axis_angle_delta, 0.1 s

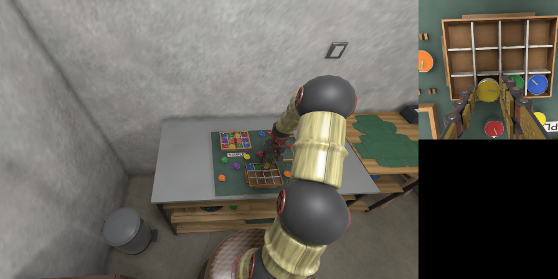R 474 -310 66, 0 0 -100, 26 96 0, 35. Base. Camera 50 163 943, 60 -20 -77, -31 -95 0

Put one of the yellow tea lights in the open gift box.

position: 0.0 0.0 -0.4; gripper: 3.3
base: 0.0 0.0 0.0
